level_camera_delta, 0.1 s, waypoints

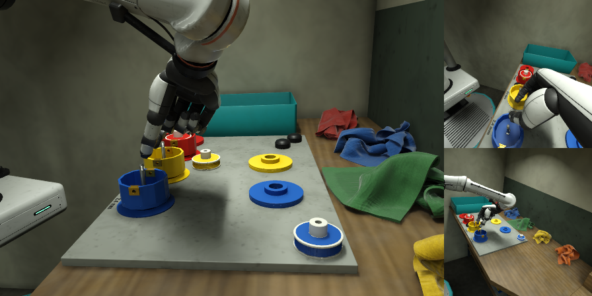R -139 180 618, -48 88 6, 13 1 99, 15, tips 22 41 177, 22 92 178, 9 62 104, -15 59 90, -31 57 83. Base. Camera 1095, -2 30 95, 100 5 0

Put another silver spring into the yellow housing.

R533471580495521479507t500495500i500505500m500500501r500499503l501499502 B500500500
